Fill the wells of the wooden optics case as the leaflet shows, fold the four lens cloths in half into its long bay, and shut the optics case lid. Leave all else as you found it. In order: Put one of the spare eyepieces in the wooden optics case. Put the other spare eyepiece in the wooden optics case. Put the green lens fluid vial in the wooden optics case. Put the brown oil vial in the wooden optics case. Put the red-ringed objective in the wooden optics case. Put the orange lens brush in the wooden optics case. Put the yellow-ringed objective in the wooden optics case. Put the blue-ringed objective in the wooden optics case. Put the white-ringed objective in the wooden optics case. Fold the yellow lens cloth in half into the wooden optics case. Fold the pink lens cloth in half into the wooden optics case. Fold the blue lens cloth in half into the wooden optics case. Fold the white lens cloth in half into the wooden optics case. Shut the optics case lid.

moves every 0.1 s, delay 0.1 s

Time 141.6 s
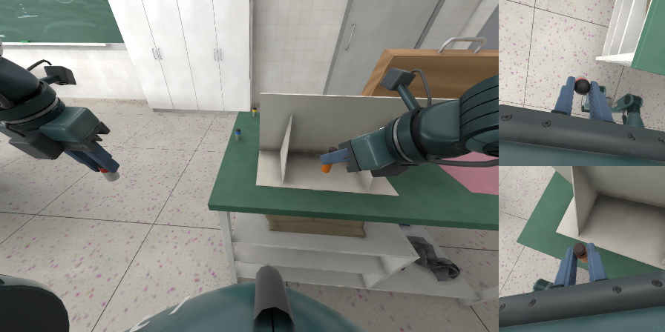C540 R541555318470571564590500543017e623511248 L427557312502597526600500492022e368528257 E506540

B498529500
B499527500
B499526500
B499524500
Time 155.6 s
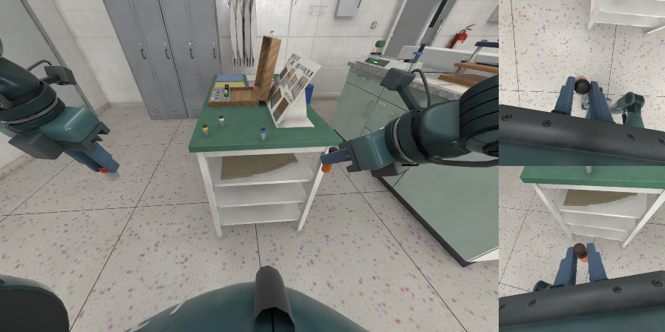C540 R541555318470571564590500543017e623511248 L427557312502596526600500492022e368528257 E506540

B501532474
B501533473
B501534472
B501535472
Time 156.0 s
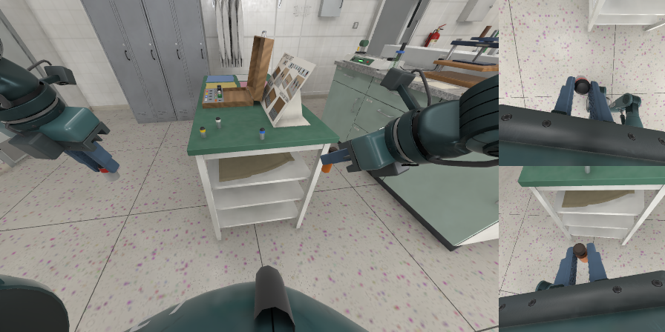C540 R541555318470571564590500543017e623511248 L427557312502597526600500492022e368528257 E506540

B501535471
B501536471
B501537470
B501538470
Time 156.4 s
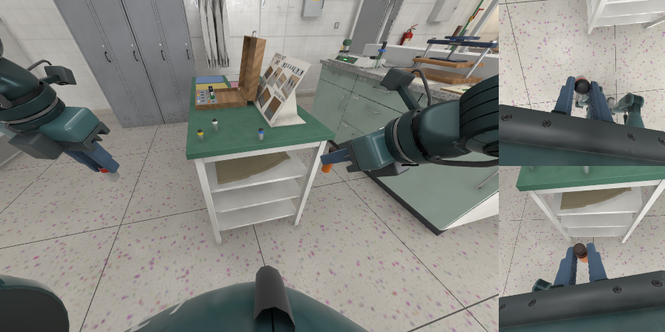C540 R541555318470571564590500543017e623511248 L427557312502597526600500492022e368528257 E506540

B501538469
B501539468
B501539468
B501540467
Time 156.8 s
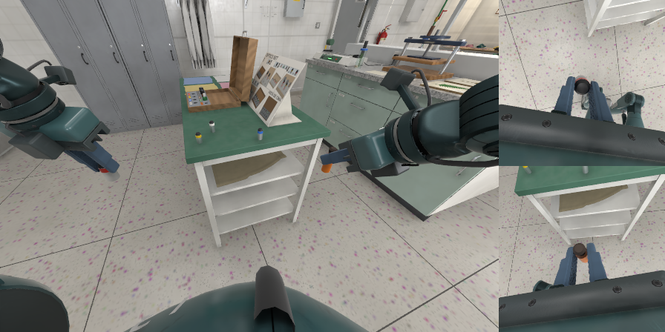C540 R541555318470571564590500543017e623511248 L427557312502597526600500492022e368528257 E506540

B501541467
B501542466
B501542466
B502541466
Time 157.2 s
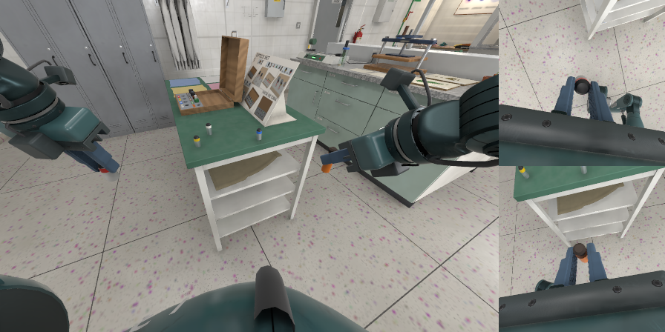C540 R541555318470571564590500543017e624511248 L427557312502597526600500492022e368528257 E506540

B502541466
B501542466
B501543466
B501543465
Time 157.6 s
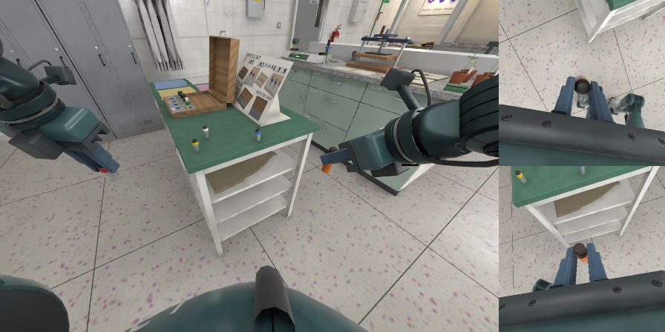C540 R541555318470571564590500543017e623511249 L427557312502596526600500492022e368528257 E506540

B502543465
B501543465
B501543465
B501543465
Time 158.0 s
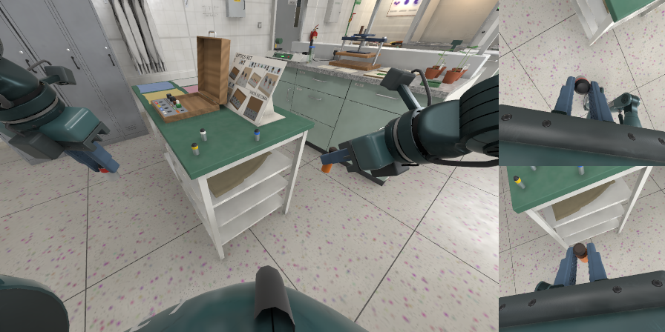C540 R541555318470571564590500543017e624511248 L427557312502597526600500492022e368528257 E506540

B502543465
B502543465
B501543465
B501543465
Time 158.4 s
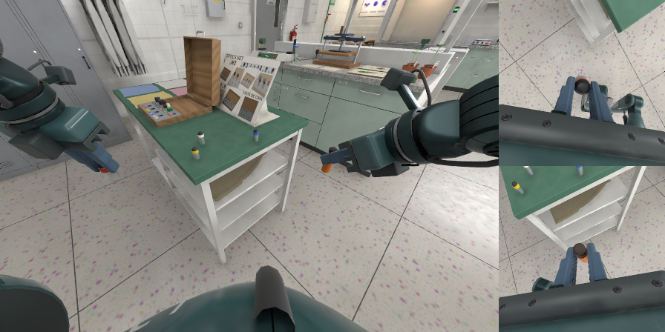C540 R541555318470571564590500543017e623511248 L427557312502597526600500492022e368528257 E506540

B501543465
B502542466
B502541466
B501541466
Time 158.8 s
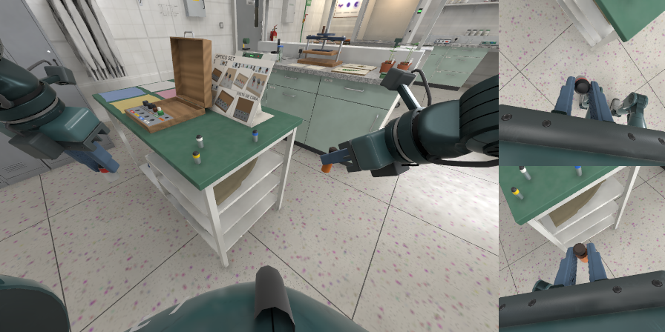C540 R541555318470571564590500543017e623511248 L427557312502597526600500492022e368528257 E506540

B501541467
B501541467
B501541467
B501540467
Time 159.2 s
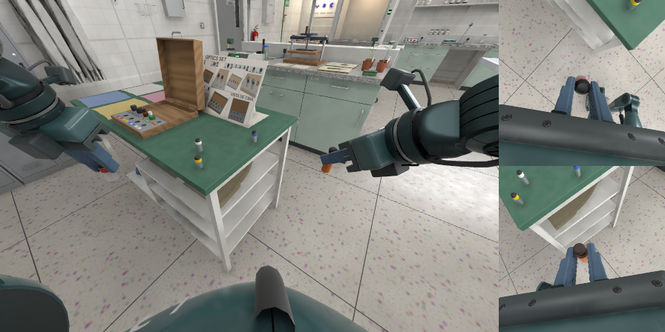C540 R541555318470571564590500543017e624511248 L427557312502597526600500492022e368528257 E506540

B501539468
B501538469
B501538469
B501538470
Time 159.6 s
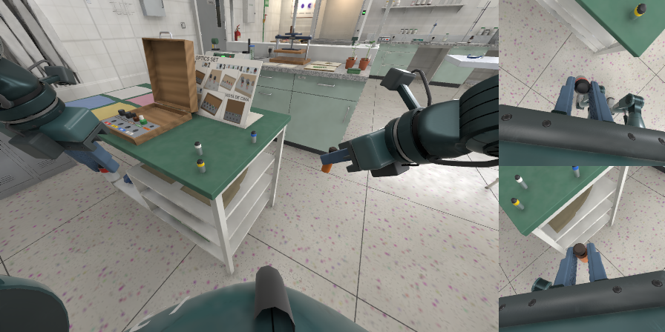C540 R541555318470571564590500543017e623511248 L427557312502597526600500492022e368528257 E506540

B501537470
B501536471
B501535472
B501534473
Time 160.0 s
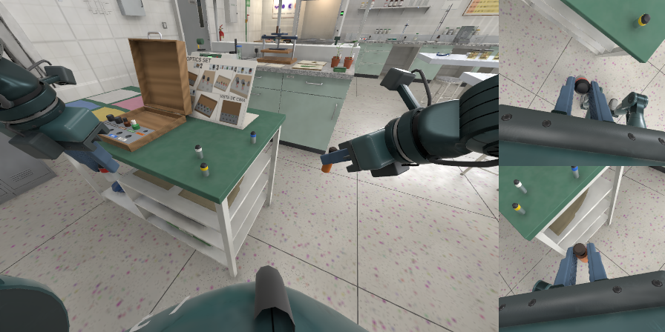C540 R541555318470571564590500543017e623511248 L427557312502597526600500492022e368528257 E506540

B501533472
B501532473
B501531474
B501531475
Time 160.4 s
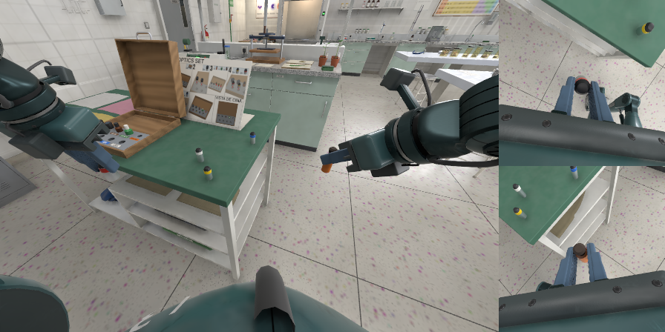C540 R541555318470571564590500543017e623511248 L427557312502597526600500492022e368528257 E506540

B501530476
B500529477
B500528478
B500526479
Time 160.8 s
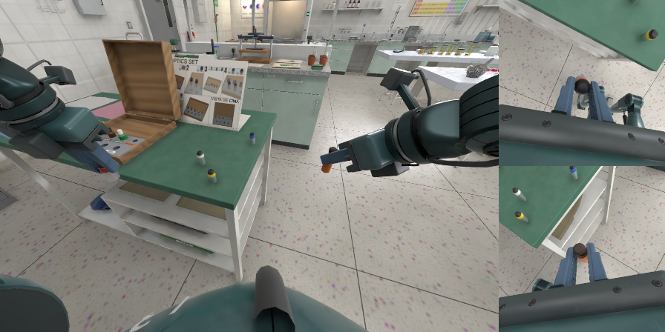C540 R541555318470571564590500543017e624511248 L427557312502597526600500492022e368528257 E506540

B501525480
B501524480
B501523481
B500522482
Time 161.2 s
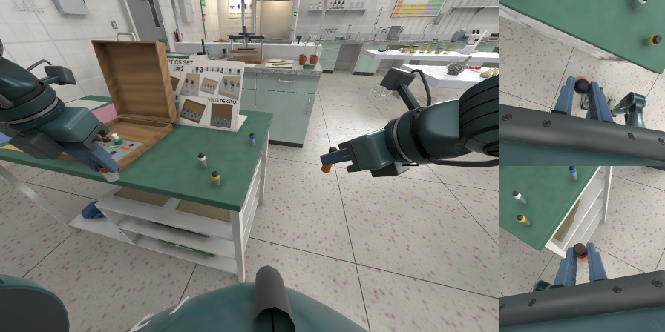C540 R541555318470571564590500543017e624511248 L427557312502597526600500492022e368528257 E506540

B500520483
B500519485
B500518486
B500517487
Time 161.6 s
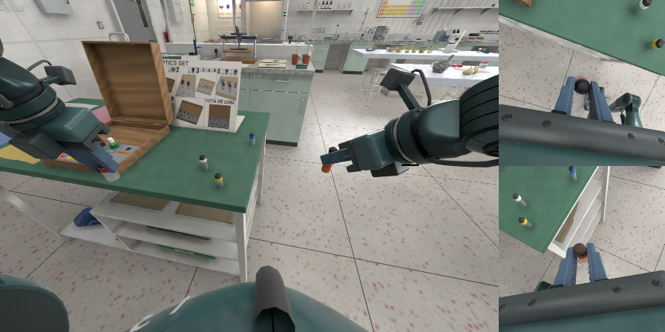C540 R541555318470571564590500543017e623511248 L427557312502597526600500492022e368528257 E506540

B500515487
B500513489
B500512490
B500511491
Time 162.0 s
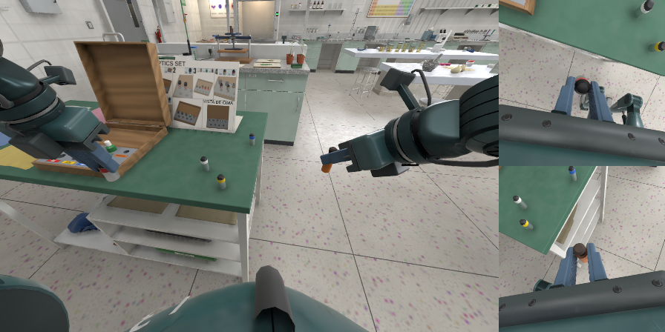C540 R541555318470571564590500543017e623511248 L427557312502597526600500492022e368528257 E506540

B500510492
B500509493
B500507494
B500506495
